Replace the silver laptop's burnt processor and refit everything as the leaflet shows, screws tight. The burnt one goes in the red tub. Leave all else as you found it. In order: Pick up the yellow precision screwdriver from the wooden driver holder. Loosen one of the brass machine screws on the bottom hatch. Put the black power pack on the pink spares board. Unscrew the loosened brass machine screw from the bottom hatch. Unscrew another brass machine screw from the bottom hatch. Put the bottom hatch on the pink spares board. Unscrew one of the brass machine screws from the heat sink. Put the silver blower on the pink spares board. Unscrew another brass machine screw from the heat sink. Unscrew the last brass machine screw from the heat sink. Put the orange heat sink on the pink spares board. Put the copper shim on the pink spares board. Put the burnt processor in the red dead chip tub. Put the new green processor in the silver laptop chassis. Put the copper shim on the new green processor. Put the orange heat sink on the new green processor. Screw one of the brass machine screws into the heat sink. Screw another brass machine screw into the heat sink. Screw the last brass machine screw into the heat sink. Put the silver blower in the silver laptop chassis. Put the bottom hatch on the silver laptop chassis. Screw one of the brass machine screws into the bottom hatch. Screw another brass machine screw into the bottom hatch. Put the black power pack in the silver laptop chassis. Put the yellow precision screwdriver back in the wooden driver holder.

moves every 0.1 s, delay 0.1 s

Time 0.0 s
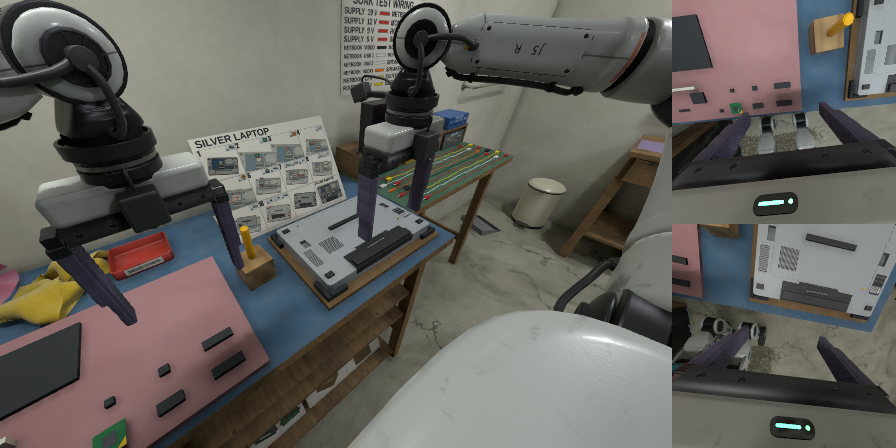C537 R527567344500600500576500565128e598508320 L451570308500600500575500566128e413513244 E459537

hold
R500497500 L500497500
R500490500e500491500 L500490500e500491500
R500482500e500482500 L500482500e500482500
R500477500e500477500 L500477500e500478500
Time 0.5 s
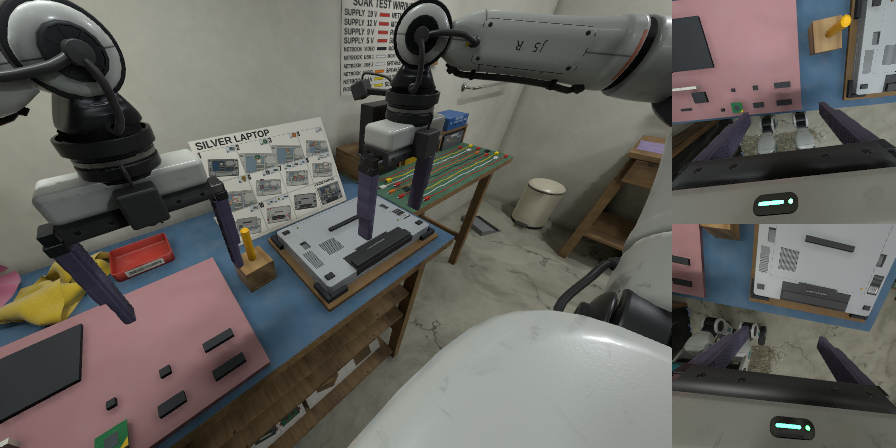C537 R527566344500600500576500566128e598509319 L451569308500600500575500566128e414514244 E459537

R500476500e500477499 L500476500e501477500
R500477500e500478500 L500478500e501478500
R500483500e500481501 L500483500e499481500
R500491500e501488501 L500491500e498488500
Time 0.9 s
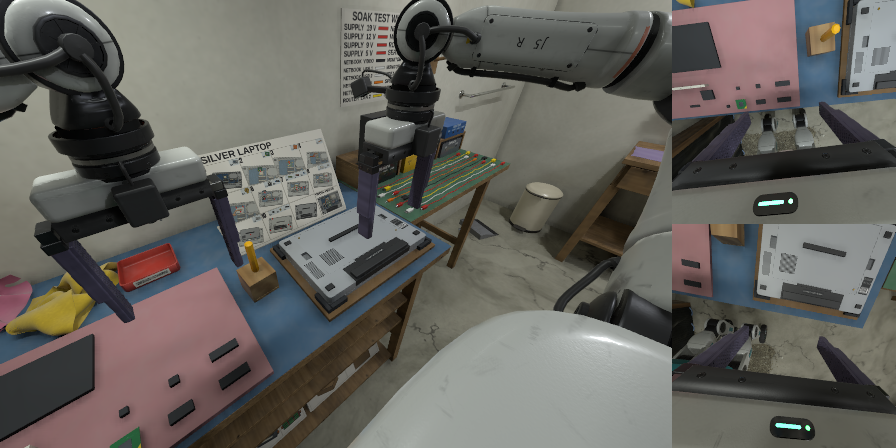C537 R527566344500600500576500565128e598508319 L451569308500600500575500566128e414514244 E459537

hold
hold
hold
hold
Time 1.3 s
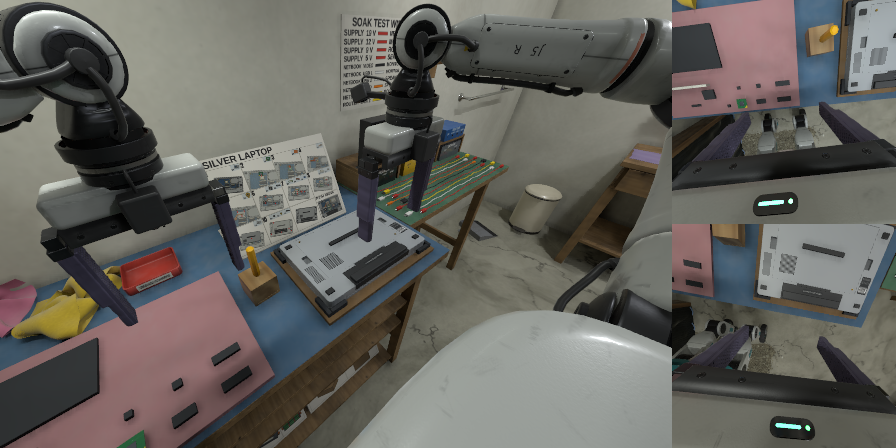C537 R527567344500600500576500565128e598508320 L451570308500600500575500566128e413513244 E459537

L493501487500500500460
R500500500 L486503474500500500460
L479505463500500500460
L476506456
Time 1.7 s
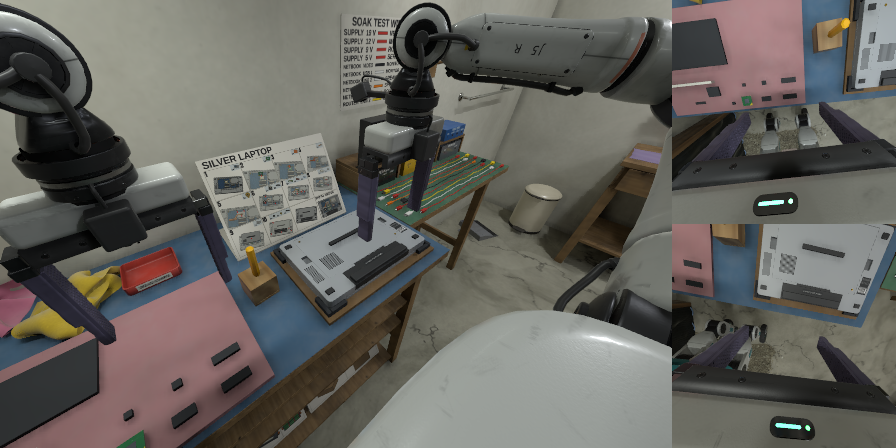C537 R527567344500600500576500565128e598508320 L448571303500600500575500566128e408514240 E459537

L475506452499500500460
L474506451499500500460
L474507451499500499468e474506452
L474507450e478507450
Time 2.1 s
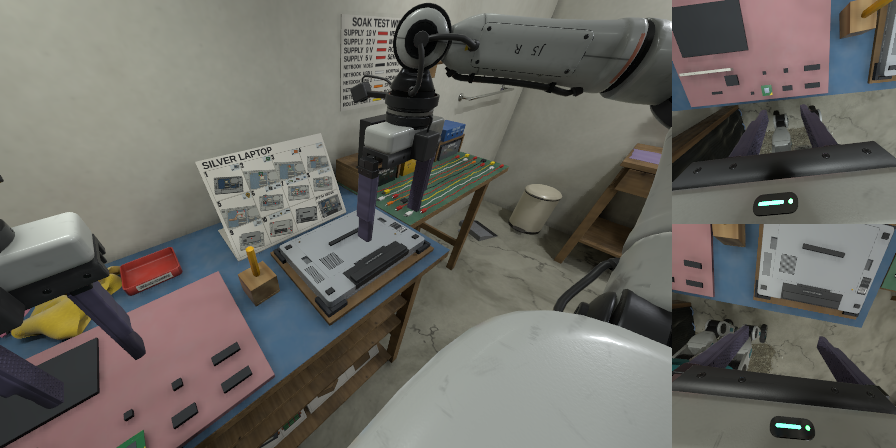C537 R527567344500600500576500565128e598508320 L437573283499600501575500566060e394516221 E459537

L473506451e482508449
L474506453
L477506457
L481505463
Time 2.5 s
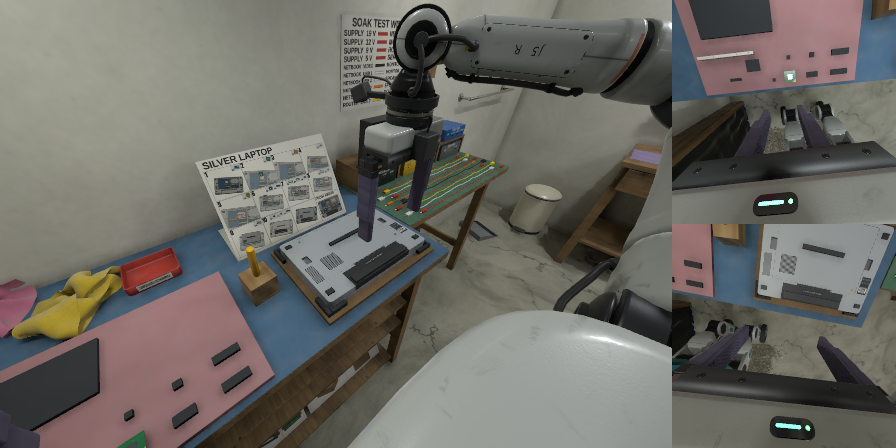C537 R527567344500600500576500565128e598508320 L424577259500600501575499566050e385520198 E459537

L485503472
L489502480
L494502489
hold
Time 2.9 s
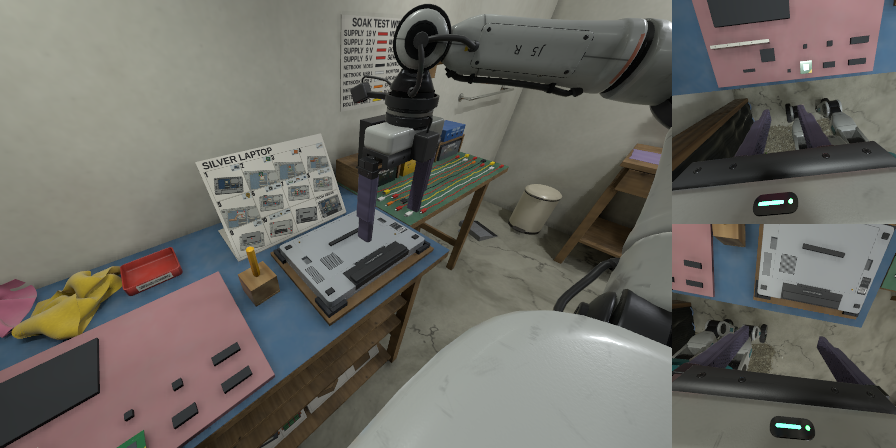C537 R527567344500600500576500565128e598508320 L419578248501600501575499566050e384524183 E459537

hold
hold
hold
hold
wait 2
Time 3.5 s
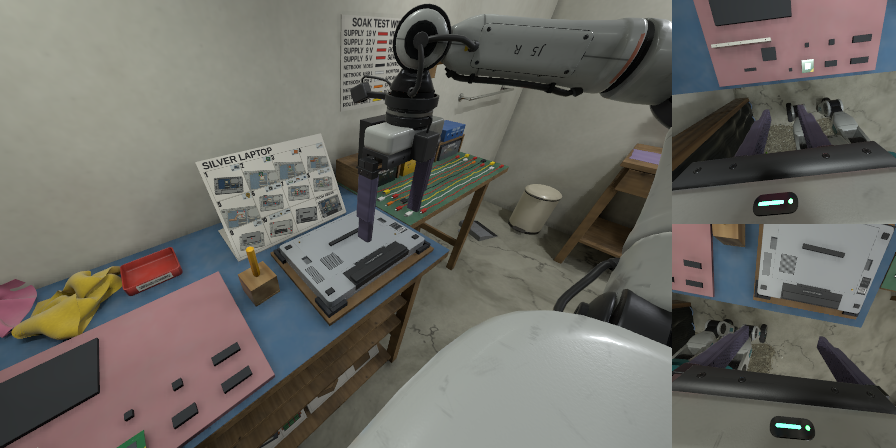C537 R527567344500600500576500565128e598508320 L418579248500600500575500566050e384525182 E459537

R501500500
R502501500500502501500
R503501500499503501500
R505502501499503502500e506504496
R506502501499504502500e508505495
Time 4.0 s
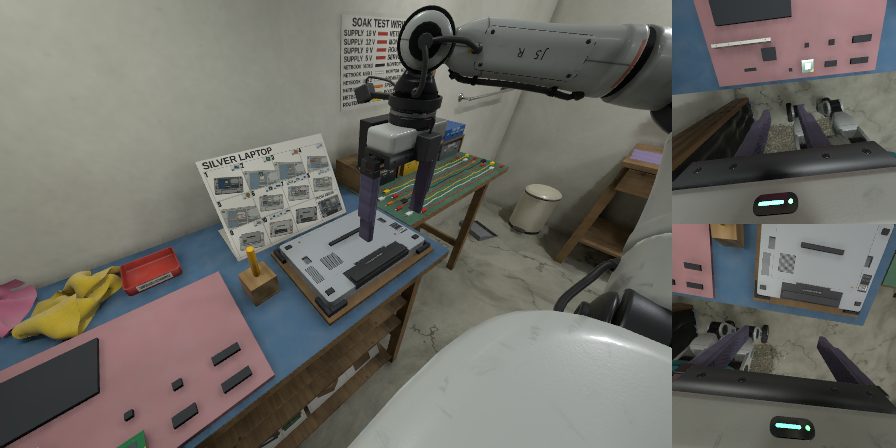C537 R528568344499600499577502563128e599509320 L418578248500600500575500566050e384525182 E459537

R506503500499505503500e508508496
R505505499498506503500e510510496
R505506498497506503500e510513497
R505506498497506504500e510515497
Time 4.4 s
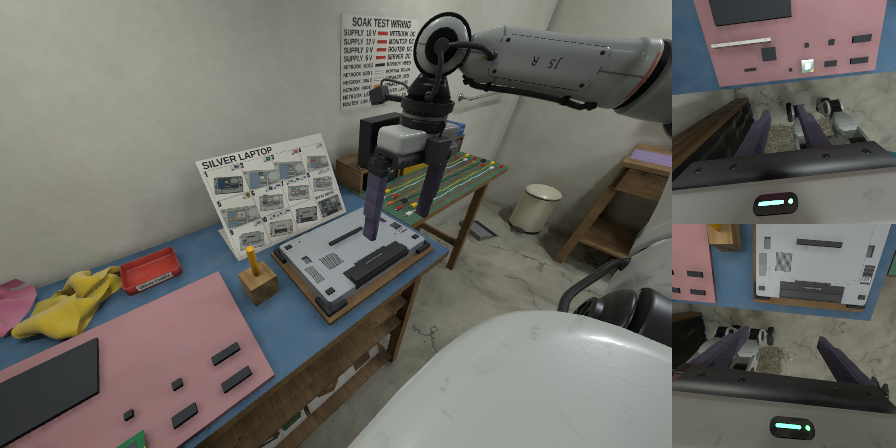C537 R531569344494600497582507557128e603513318 L418578248500600500575500566050e384525182 E459537

R503507497497506505500e510517497
R501509496496506505500e509518498
R499510494495506505500e506520500
R496510493495505505500
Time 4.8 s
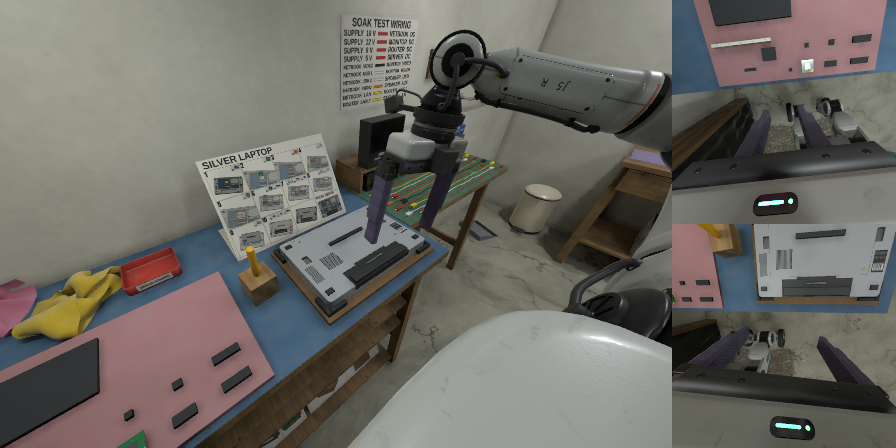C537 R532573343486599492586516548128e607521317 L418578248500600500575500566050e384525182 E459537

R492510492495504505500e503523503
R489510490495503505500e500523505
R486510489494501505500e498523507
R482509488494500505500e494522510
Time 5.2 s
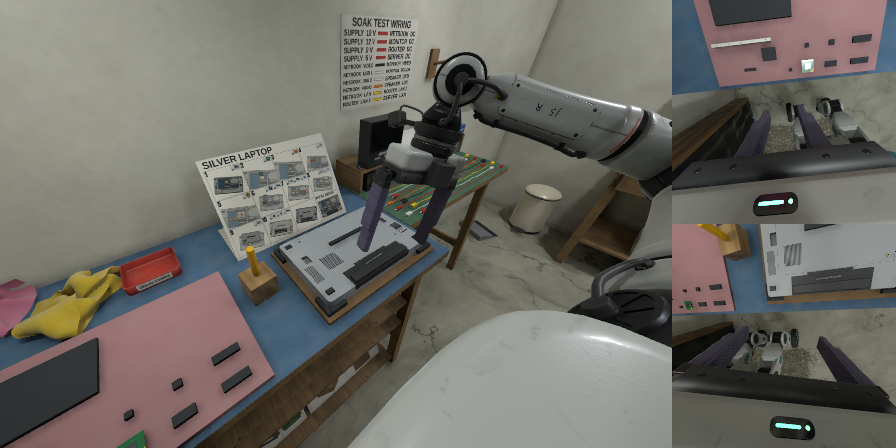C537 R528577339477596486587527542128e609531318 L418578248500600500575500566050e384525182 E459537

R479508487495499504500e491523510
R477507485496498503500e488521513 Le501500500
R476505484496497503500e485518515
R475502484497496502500e483513516
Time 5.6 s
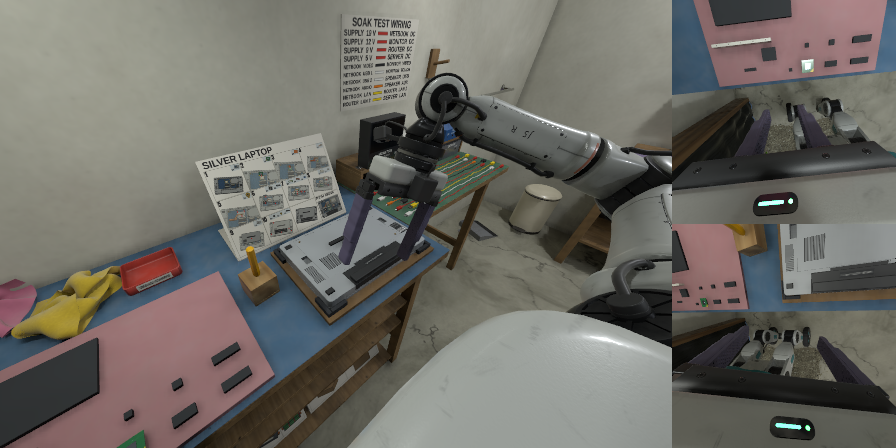C537 R518580333472594478584535541128e605540322 L418578248500600500575500566050e384525182 E459537

R475502483498495501500e480508517
R476500483499494500500e479503517
R478499483500494499500e479501516
R480499484501494498500e479497515
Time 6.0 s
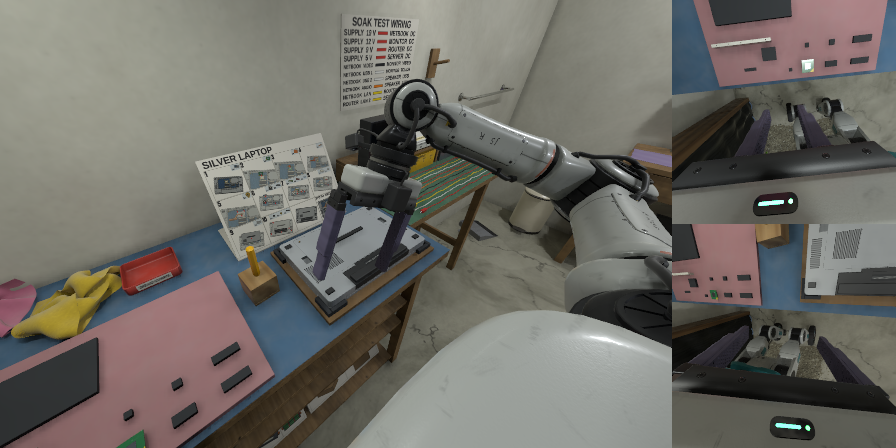C537 R509581326473593474581536546128e596544330 L418578248500600500575500566050e384525182 E459537

R482499485502494498500e478494514
R484498486504494497500e478490513
R487498488505495496500e478487511 Le500499499
R490498490505496496500e480484509 Le500500498
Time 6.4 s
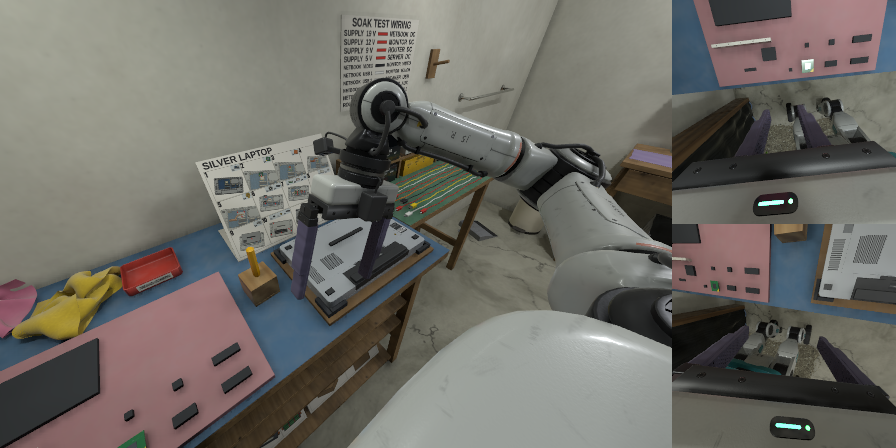C537 R500581319481595476577530556128e586543336 L418579248500600500575500566050e384525182 E459537

R493498493506496495500e481484508
R495498495506496495500e481482506 L500499500
R496499496506497495500e485480504
R498499497507498496500e487482502
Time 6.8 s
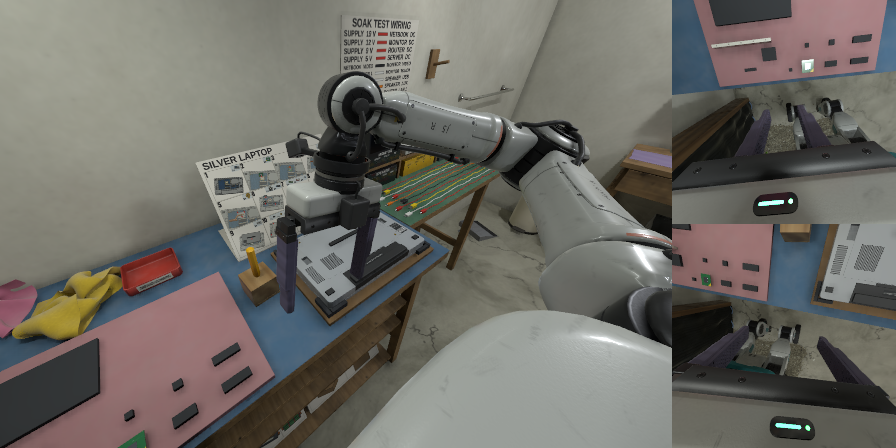C537 R498580316488598483576520562128e577535340 L418579248500600500575500566050e384524182 E459537

R499498499507499496500e488482501
R500498501506499496500e490482500
R500498502505499496500
R501499501505499497500e493486499
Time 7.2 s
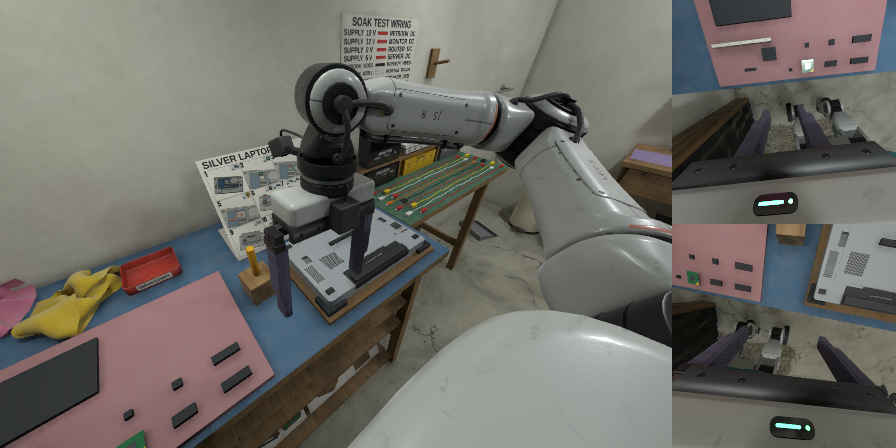C537 R497579316496600494576507565128e572526340 L418578248500600500575500566050e384524182 E459537

R502499501504500498500
R501498502503500498500e497491499
R501499502502500498500e497493499
hold
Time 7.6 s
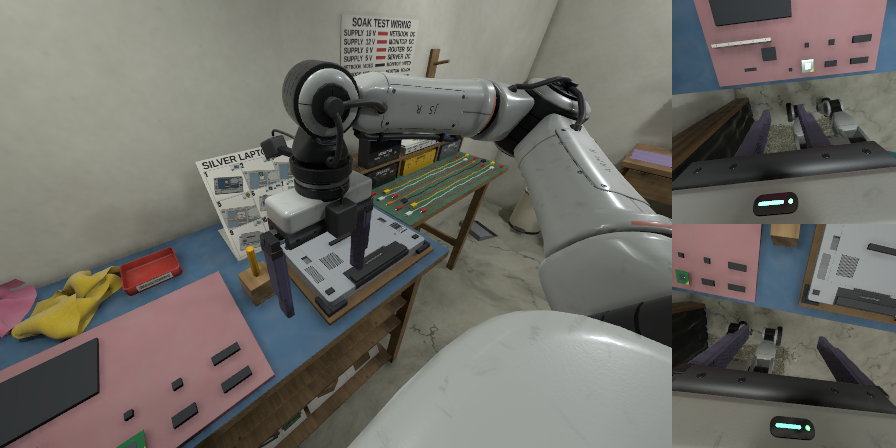C537 R498578317500600499575501566128e569521340 L418578248500600500575500566050e384524182 E459537

hold
hold
E508502
E532507
E565513
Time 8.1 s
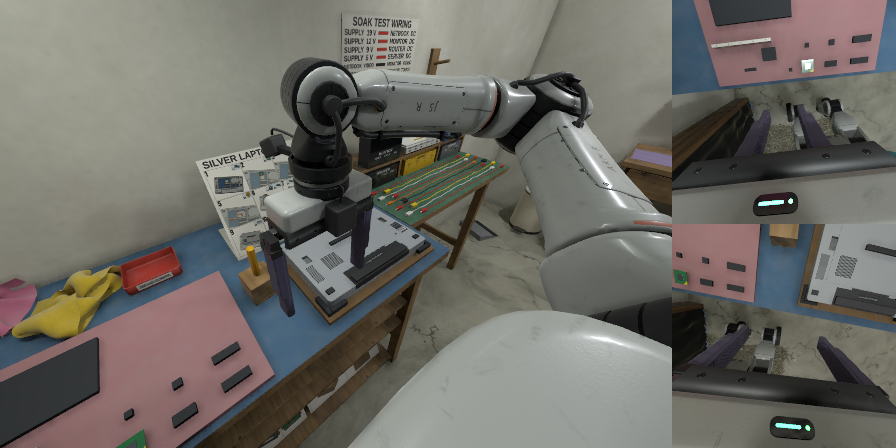C537 R498578317500600500576500565128e569520340 L418578248500600500576500565050e384524183 E460537

E597519
E615523
E616524
E598520
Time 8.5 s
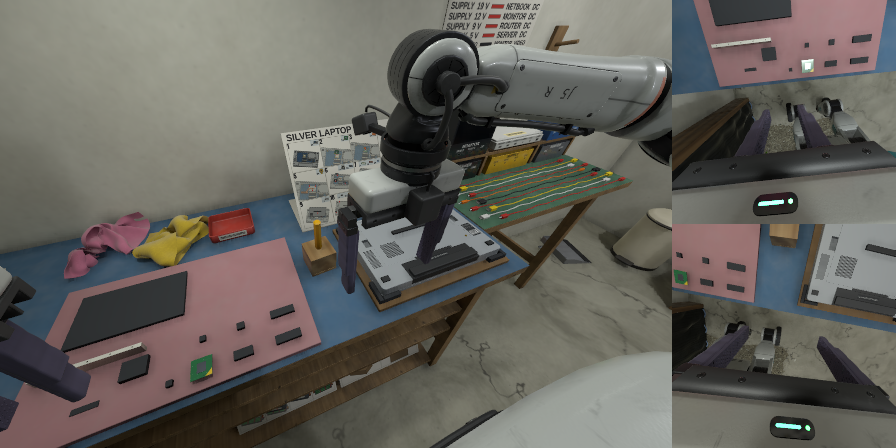C541 R528577313500600500594500535128e602519311 L429577277500600500594500535050e374523227 E480541

E564513
hold
hold
hold
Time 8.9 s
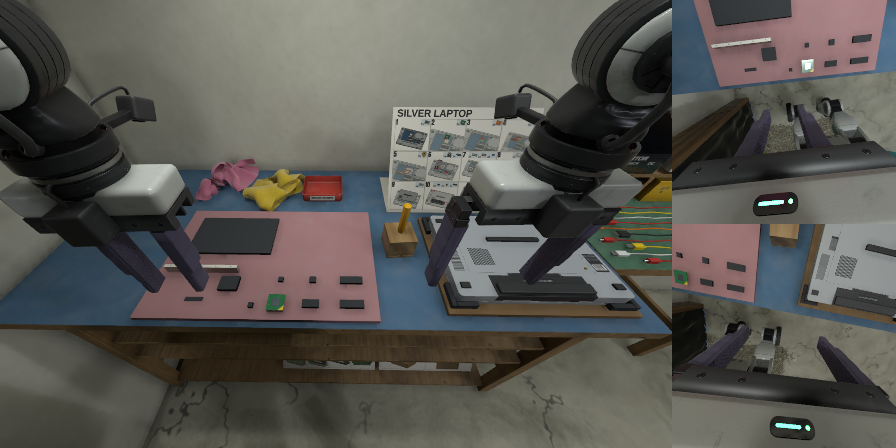C545 R554576301500600500600500502128e623518273 L449575299500600500600500502050e380522271 E499545

hold
hold
hold
R498503515500503500460
R496506531500505500460
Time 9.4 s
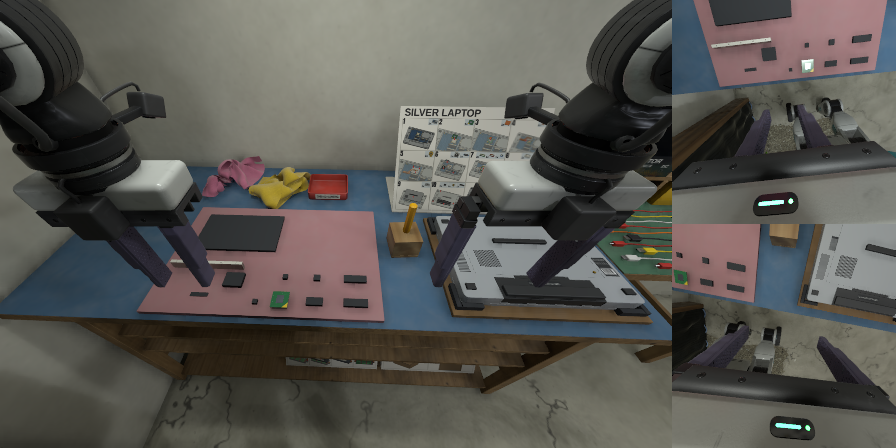C545 R554576301500600500600500500128e623518272 L450575300500600500600500500050e381521273 E500545

R494509545500507500460
R492510553501509499460e479499524
R492511556501510499460e475498525
R492511558501510500462
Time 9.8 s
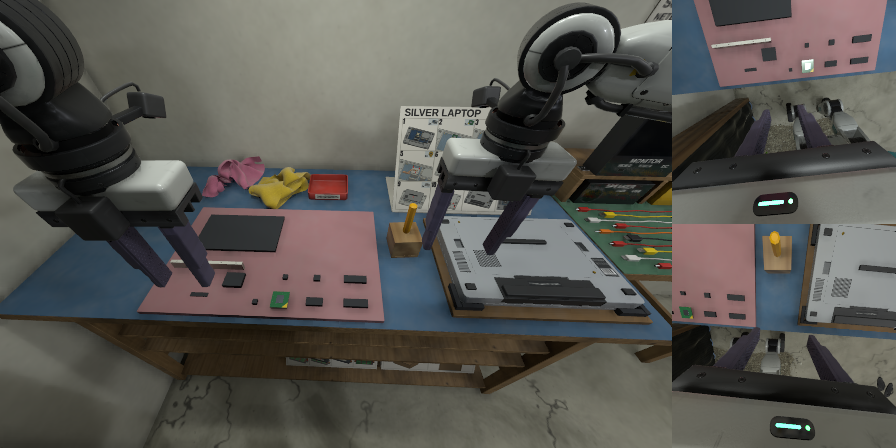C545 R552580321500600499599500488088e616518280 L450575300500600500600500500050e381522273 E500545

R492511558501510500500
R493510557501510500500
R493509551502509500500
R494508544502508500500
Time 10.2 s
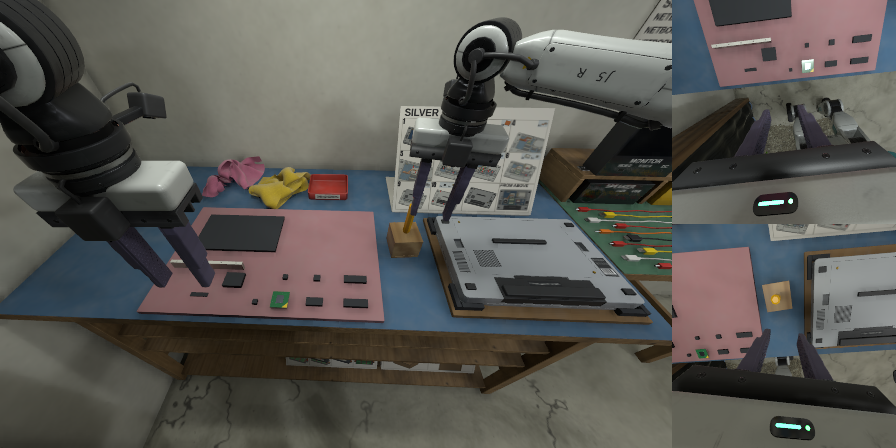C545 R549584343500600499597500475050e603520292 L450575300500600500600500500050e381521273 E500545

R496507535502506500500
R497505526502504500500
R498502514
R499500504501501500500
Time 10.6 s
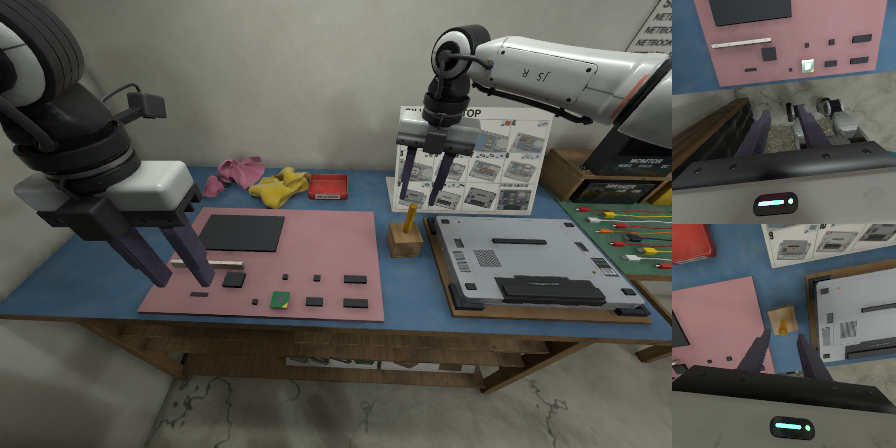C545 R546587359500600500594500466050e591523298 L450575300500600500600500500050e381521273 E500545

hold
R500500500
hold
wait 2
R500513501500500500490
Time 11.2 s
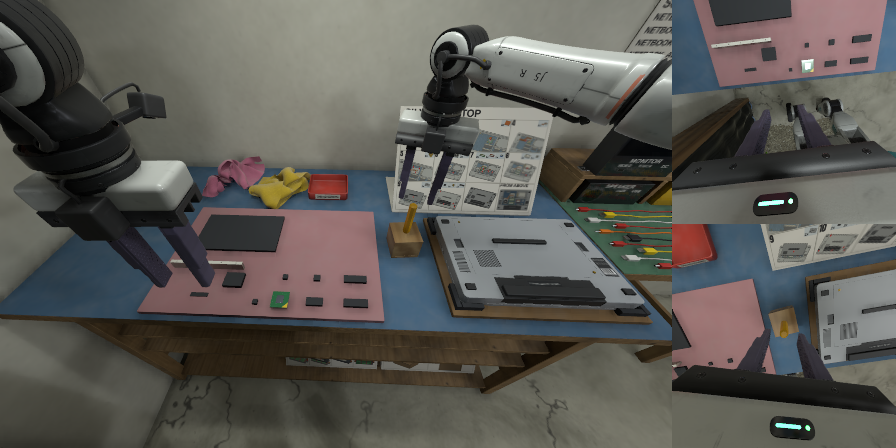C545 R546587360500600500594500465050e591523299 L450575300500600500600500500050e381522273 E500545

R501527501
R501533500
R500532500
R500532500e500512502
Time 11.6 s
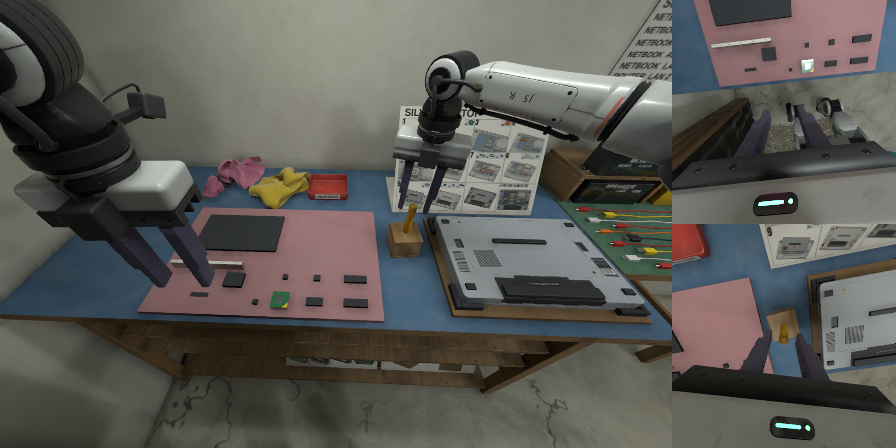C545 R547596360500600500594500465040e591527299 L450575300500600500600500500050e381522273 E500545

R500530500e500510501
R500526501
R500522500
R500512500
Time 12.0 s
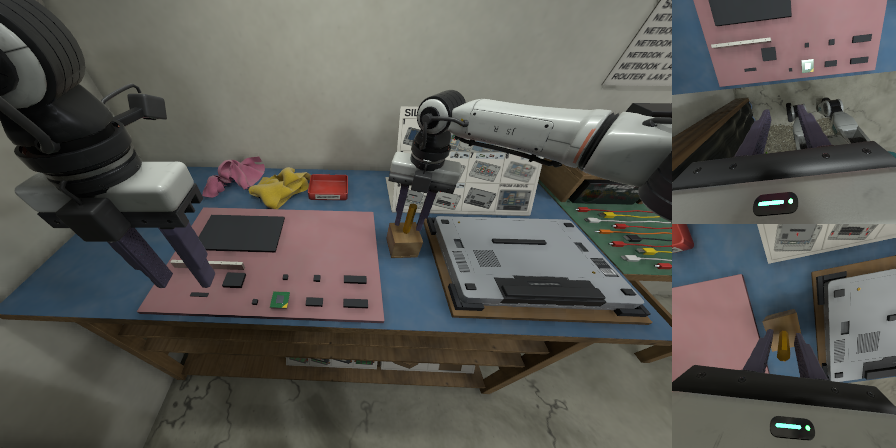C545 R547609360500600500594500465040e591532300 L450576300500600500600500500050e381522273 E500545

hold
R500500500
R500500500500500500460
hold
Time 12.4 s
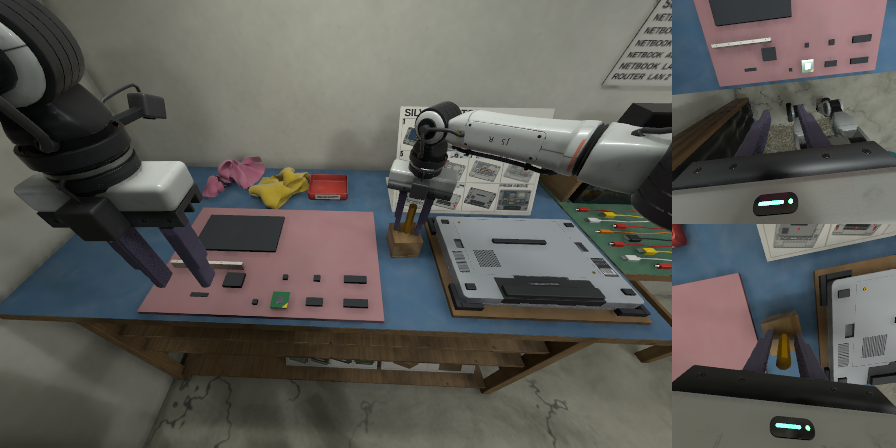C545 R547612360500600500594500465040e591534300 L450576300500600500600500500050e381522273 E500545

hold
hold
hold
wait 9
R500485500
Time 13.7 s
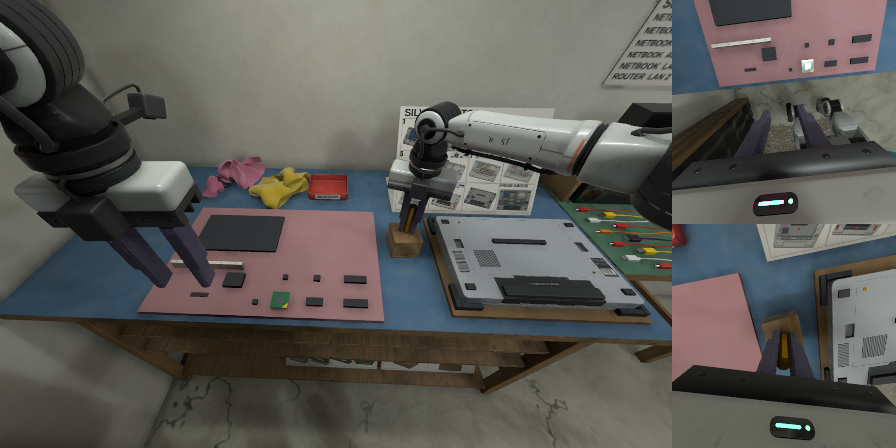C545 R547612360500600500594500465017e591534300 L450576300500600500600500500050e381522273 E500545

R500469500
R500461500
R500461498
R501465493
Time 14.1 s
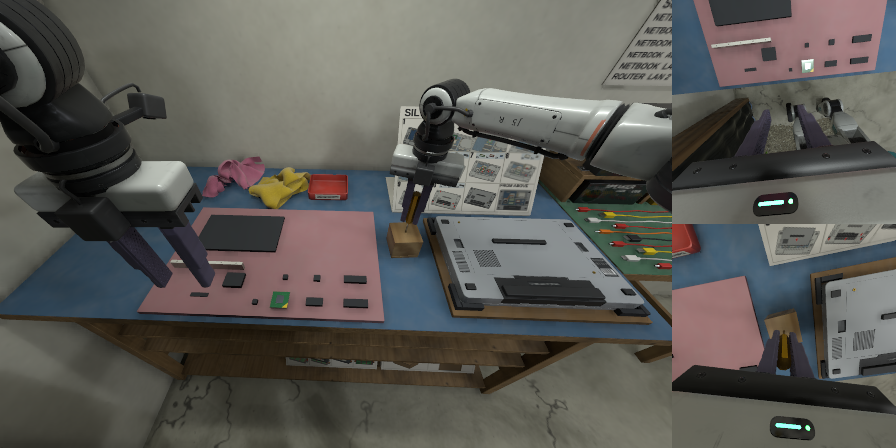C545 R547602360500600501594500465017e591529299 L450576300500600500600500500050e381522273 E500545

R502470484
R505477466
R507482449
R508484441e537488474
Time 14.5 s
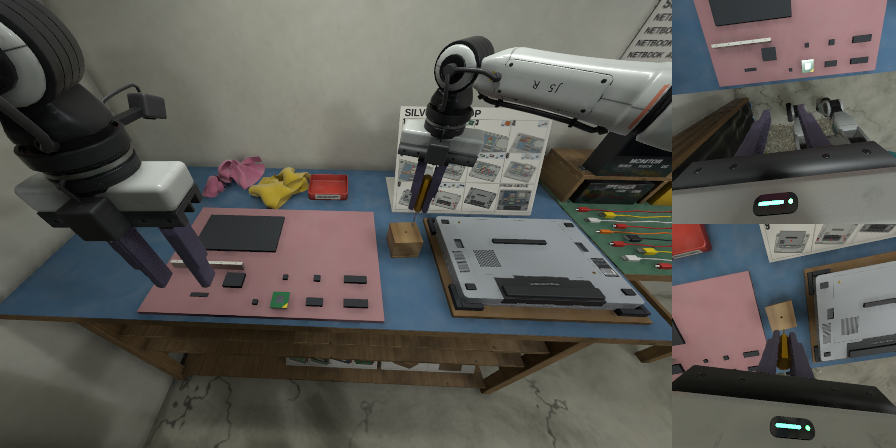C545 R548588352500600501594500465017e598523295 L450576300500600500600500500050e381522273 E500545

R508485438e533489473
R508486437e531493472
R508486438e527495473
R508487443e523497475
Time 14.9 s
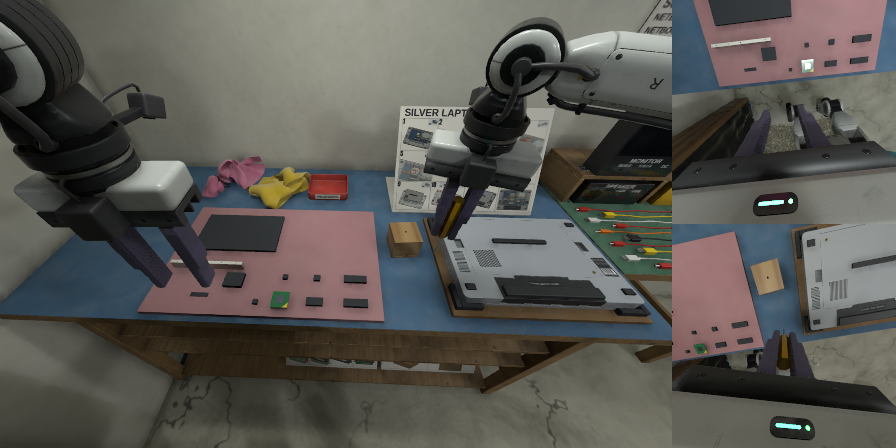C545 R551581326500600502594501465017e614518283 L450576300501600500600499500050e381522273 E500545

R507489450e518497478
R505492461e513498483
R503494472e508498488
R502497485
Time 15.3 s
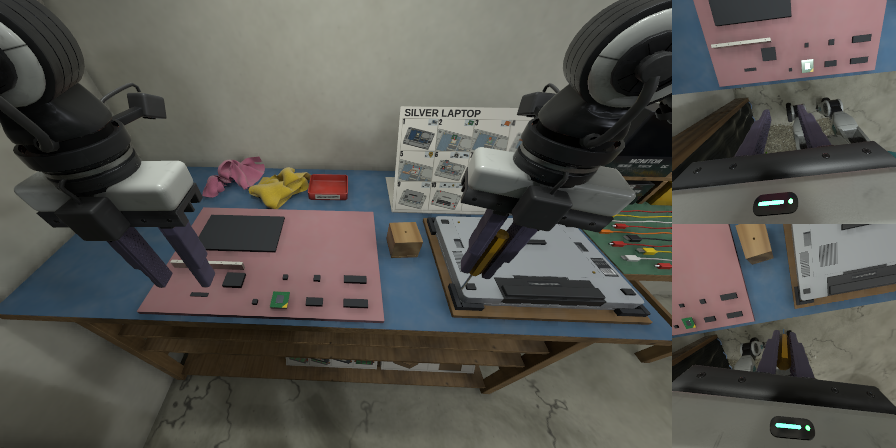C545 R554577304500600501594501465017e622517273 L450576300501600500600499500050e381522273 E500545

hold
hold
hold
hold
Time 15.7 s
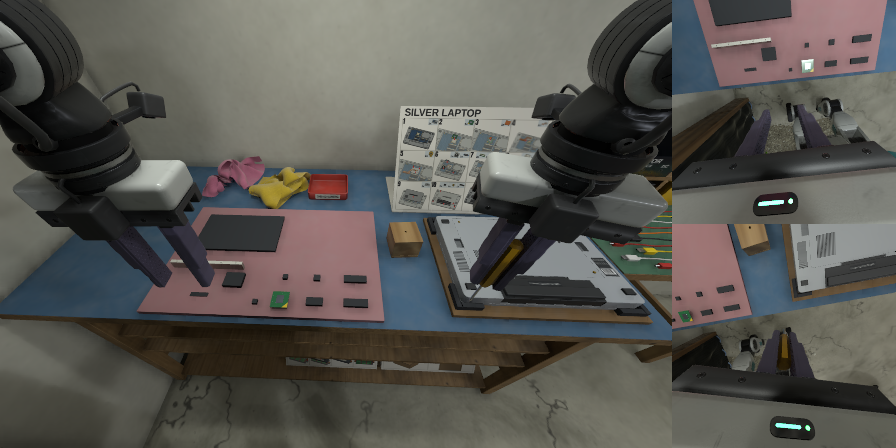C545 R555576300500600500594500465017e624517271 L450575300500600500600500500050e381521273 E500545

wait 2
B500500498
B500500492
B500500484
R500499500 B500500476
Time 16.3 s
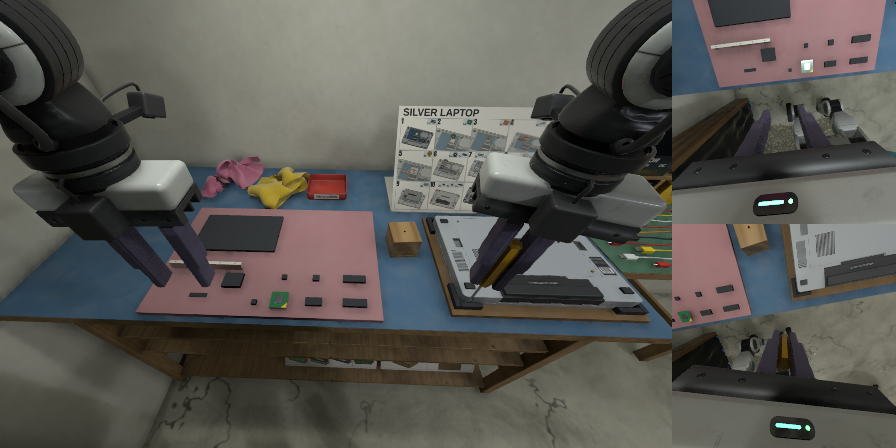C545 R555576300500600500594500465017e624517271 L450575300500600500600500500050e381521273 E500545

B500500468
B500500460
R501500500 B500500452
L501500500 B500500445
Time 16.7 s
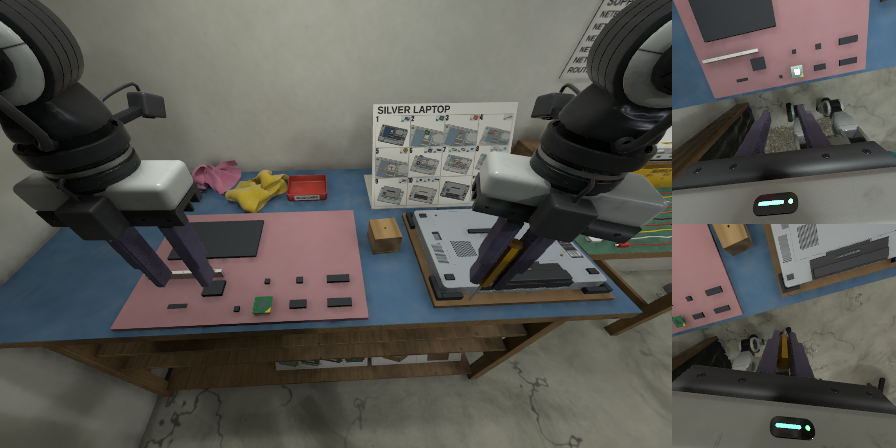C545 R555575300500600500594500465017e624517271 L450575300500600500600500500050e381521273 E500545

R501500499 B500500440
B500500435
B500500430
B500500425
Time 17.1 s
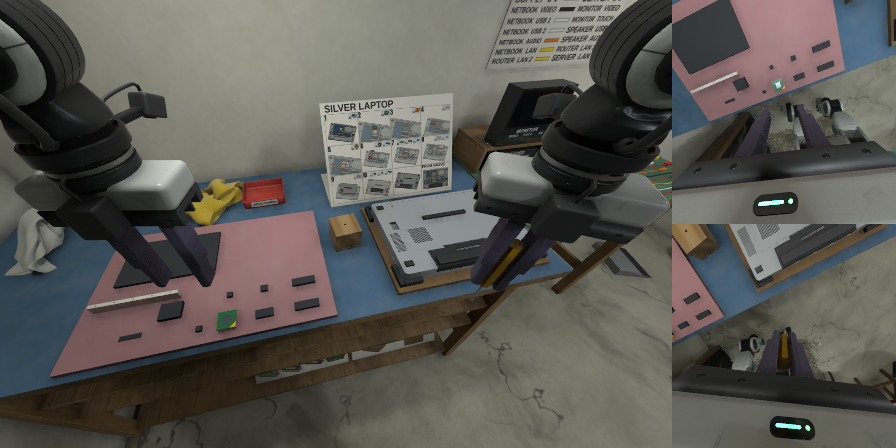C545 R555576300500600500594500465017e624517271 L450575300500600500600500500050e381521273 E500545

B500500422
B500500420
L500500501 B500500419
B500500418
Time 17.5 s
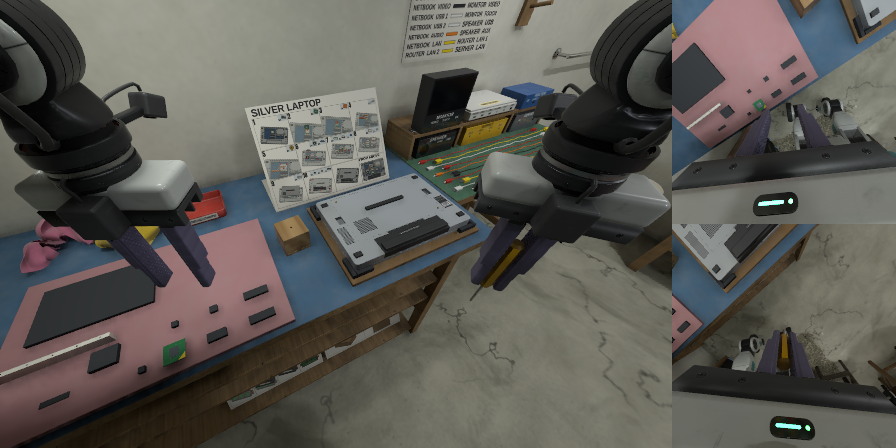C545 R555576300500600500594500465017e624517271 L450575300500600500600500500050e381521273 E500545

B500500419
B500500420
L500500499 B500500422
R500500500500500499500 B500500425
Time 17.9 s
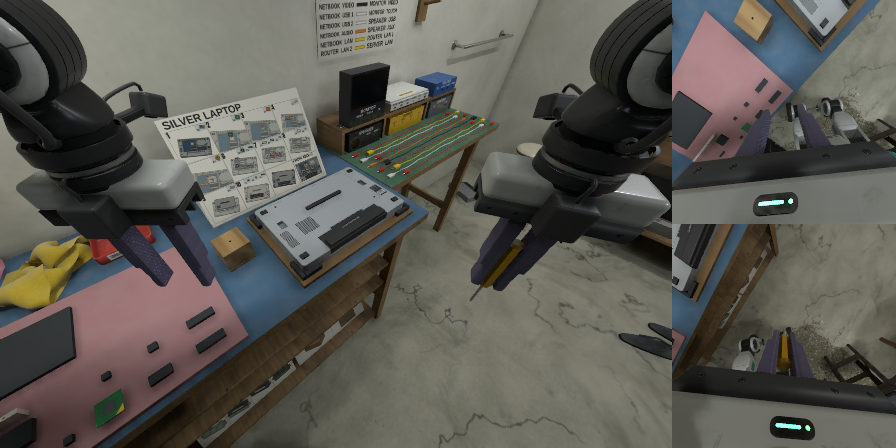C545 R555576300500600500594500465017e624517271 L450575300500600500600500500050e381521273 E500545

B500500429
B500500433
B500500438
B500500445
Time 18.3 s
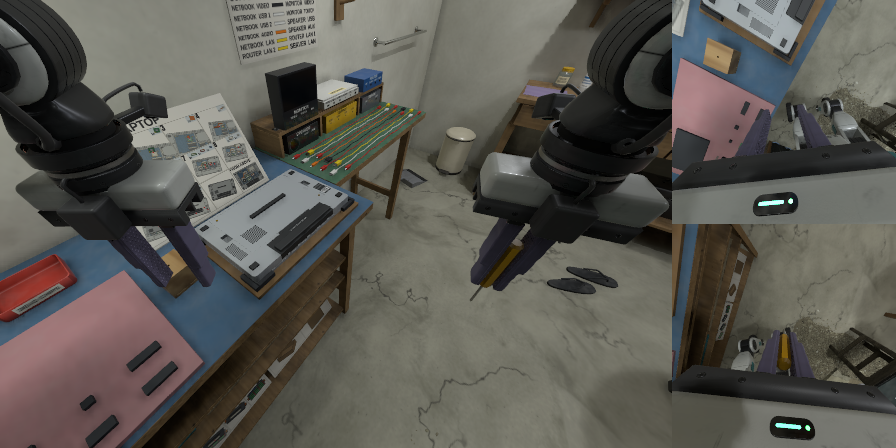C545 R555576300500600500594500465017e623516271 L450575300500600500600500500050e381521273 E500545

B500500452
B500500458
B500500466
B500500474
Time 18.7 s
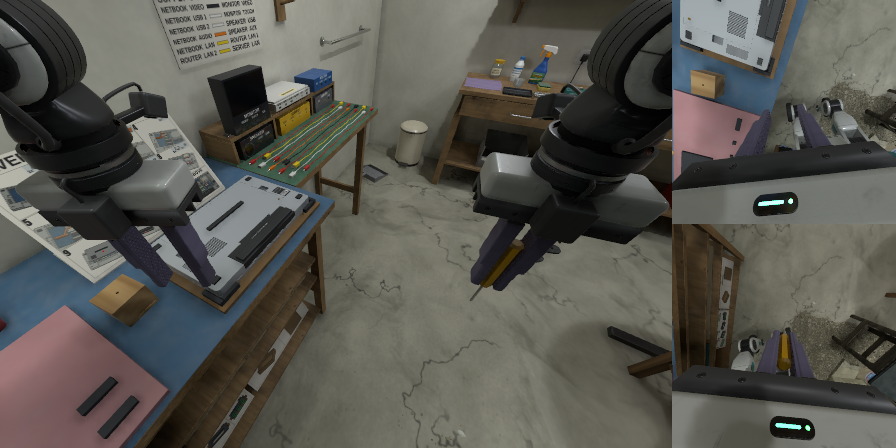C545 R555576300500600500594500465017e623517271 L450575300500600500600500500050e381521273 E500545

R499500500 L499500500 B500500482
L498500499 B500500491
R499500501 L499500499 B502500497
B510500499
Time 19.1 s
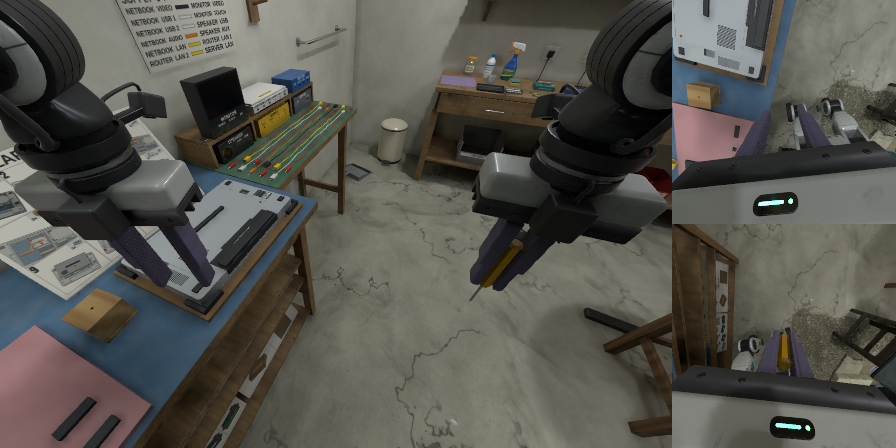C545 R555576300500600500594500465017e623516271 L449575300500600500600500500050e381522273 E500545

B521500499
B532500498
B541500497
B549500497
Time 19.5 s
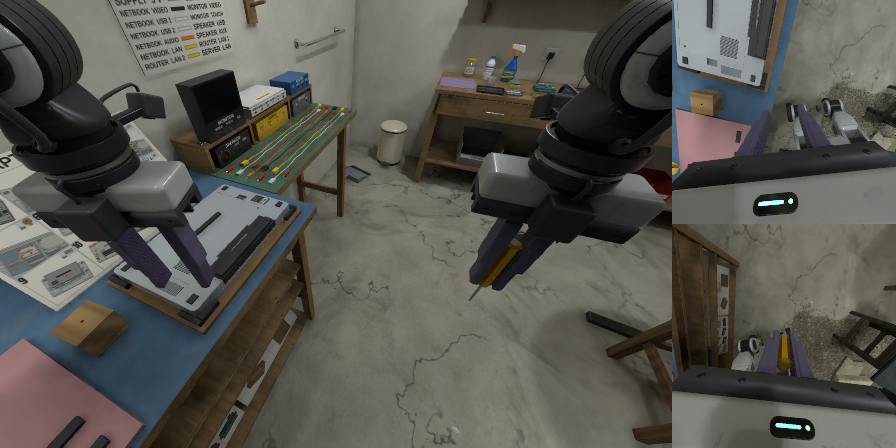C545 R555576300501600501594500465017e623516272 L450575300500600500600500500050e381522273 E500545

B556500497
B561500496
B565500495
R500500500 B566499496
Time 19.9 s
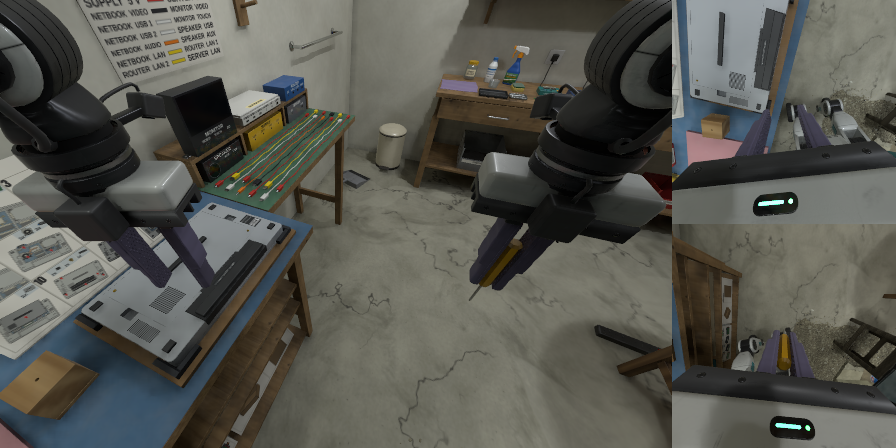C545 R555576300501600501594500465017e623516272 L450575300500600500600500500050e381522273 E500545

B566499496
B564500496
B560500496
B554500496
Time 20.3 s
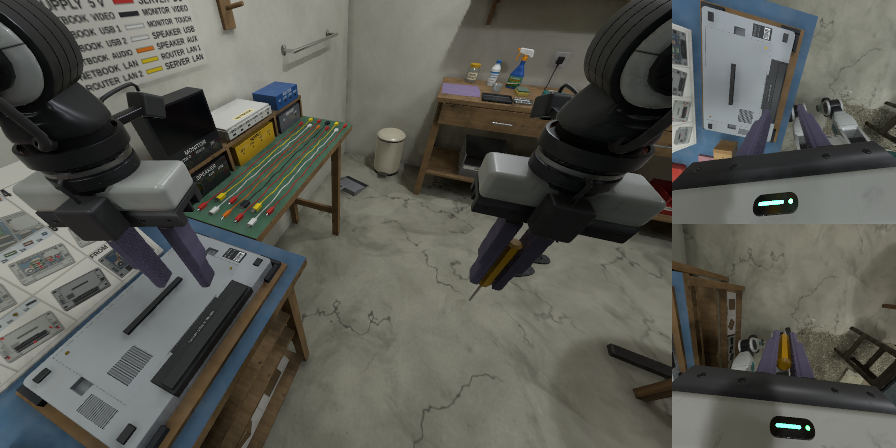C545 R554576300501600500594500465017e623516271 L450575300500600500600500500050e380522273 E500545

B546500497
B538500498
B529500498
B518500498
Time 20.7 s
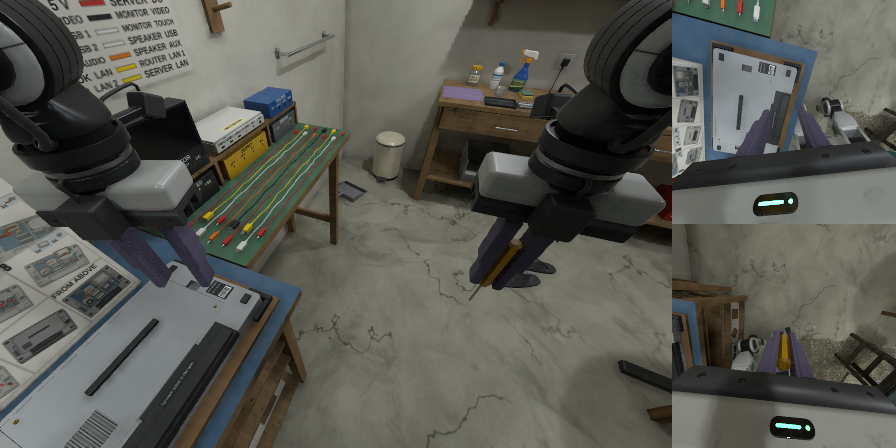C545 R554576300501600500594499465017e623516271 L450575300500600500600500500050e381521272 E500545

B508500500
B501500504
B499500511
B500500520
